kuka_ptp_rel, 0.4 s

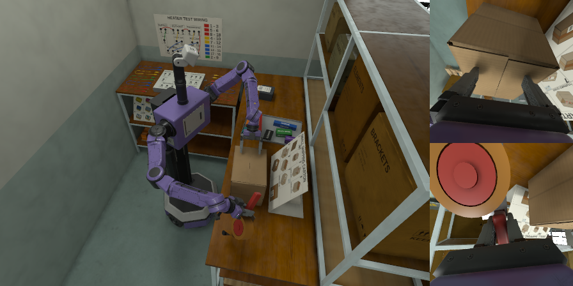R joints 87 51 104 61 -43 -73 -39, 707 -305 215, 49 58 -65, -84 51 -18, 26. L joints 140 26 48 103 -30 -48 0, 521 21 221, 24 -44 -86, 87 48 0, 94. Torso joints 785. Base. Camera 927 -859 1276, -42 56 -72, 81 59 -1

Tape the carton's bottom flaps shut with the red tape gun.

R: PTP_REL {A1 -3.75, A2 4.50, A3 3.51, A4 6.01, A5 1.71, A6 11.25, A7 6.75}
R: GRIP(0.1)
L: PTP_REL {A1 0.03, A2 0.01, A3 0.02, A4 -0.01, A5 0.04, A6 -0.05, A7 0.01}
L: GRIP(94.0)
